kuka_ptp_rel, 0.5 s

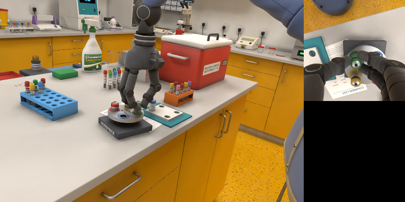R joints 119 22 -109 121 -70 20 130, 600 -3 91, -1 0 -100, 52 85 -1, 12, tips 0 -17 176, 15 15 177, -15 19 178. Torso joints 617. Base. Camera 298 658 380, 34 -87 -36, -91 -40 10

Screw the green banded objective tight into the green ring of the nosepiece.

PTP_REL {A1 -1.33, A2 0.48, A3 1.58, A4 -0.03, A5 -1.40, A6 -0.32, A7 32.44}
GRIP(0.5)
SET_thumb({thumb_x 0.0, thumb_y 2.2, thumb_z -1.7})
SET_index({index_x 0.0, index_y -1.4, index_z -0.6})
SET_middle({middle_x 0.0, middle_y -5.7, middle_z -2.8})
